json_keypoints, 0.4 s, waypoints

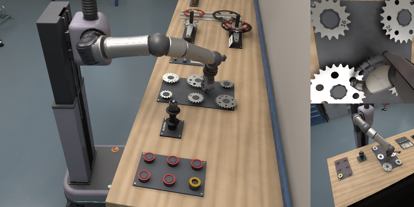R 568 -26 23, -32 70 -64, 27 -58 -77, 13, tips 13 26 105, 20 53 106, 5 52 105, -8 34 56. Base. Camera 342 -1313 916, -1 79 -62, 100 1 0
{"arm": {"points": [607.4, -109.4, 100.3, 563.9, -16.3, 36.2, 572.9, -35.6, 10.7], "thumb": [12.6, 26.4, 104.5], "index": [19.7, 52.6, 105.8], "middle": [5.1, 51.7, 105.1], "ring": [-8.4, 33.7, 55.5]}, "base": [0.0, 0.0, 0.000]}

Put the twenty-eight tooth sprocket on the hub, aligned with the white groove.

{"arm": {"points": [607.3, -108.8, 99.6, 565.2, -18.7, 31.6, 571.4, -31.9, 14.0], "thumb": [12.6, 31.4, 104.5], "index": [19.7, 46.6, 105.8], "middle": [5.1, 47.6, 105.8], "ring": [-8.4, 33.7, 56.1]}, "base": [-0.2, -0.1, 0.000]}
